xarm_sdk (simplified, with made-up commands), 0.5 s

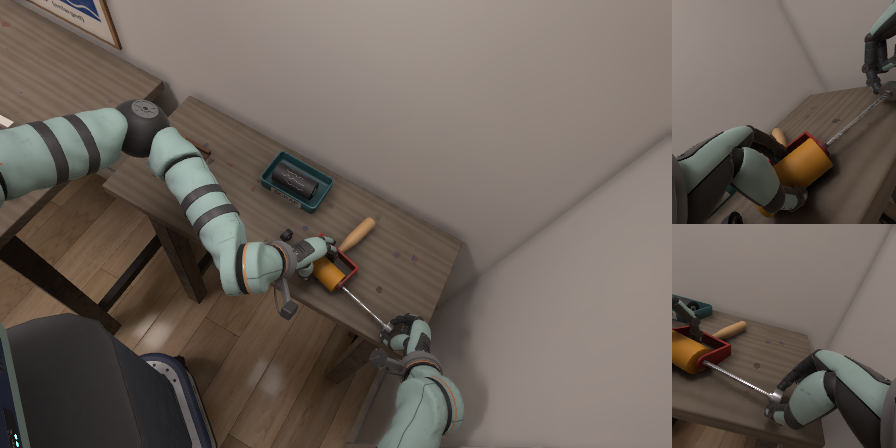R 622 -91 850, -18 47 -87, 93 36 0, 10, tips 13 23 104, 13 54 105, 6 38 53. L 560 66 844, 30 -12 -95, -91 -34 -24, 35, tips 13 -14 104, 18 -62 105, 4 -62 105. Base. Camera 348 -158 1616, 32 34 -89, 89 -44 15
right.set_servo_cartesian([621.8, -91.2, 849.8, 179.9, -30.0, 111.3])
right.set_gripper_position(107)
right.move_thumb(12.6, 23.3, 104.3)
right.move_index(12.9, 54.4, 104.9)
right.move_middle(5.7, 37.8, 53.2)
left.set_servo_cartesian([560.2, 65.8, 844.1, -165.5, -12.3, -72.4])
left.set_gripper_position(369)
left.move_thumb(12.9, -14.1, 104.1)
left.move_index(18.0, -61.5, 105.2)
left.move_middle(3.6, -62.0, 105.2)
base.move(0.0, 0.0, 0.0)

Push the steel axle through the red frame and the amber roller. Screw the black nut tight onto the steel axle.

right.set_servo_cartesian([610.6, -63.3, 847.0, 179.9, -30.0, 111.3])
right.set_gripper_position(0)
right.move_thumb(13.8, 34.2, 101.4)
right.move_index(14.6, 44.3, 102.0)
left.set_servo_cartesian([560.1, 65.8, 844.4, -165.5, -12.3, -72.5])
left.set_gripper_position(212)
left.move_thumb(13.7, -25.4, 102.3)
left.move_index(17.0, -54.5, 104.2)
left.move_middle(3.7, -58.0, 104.2)
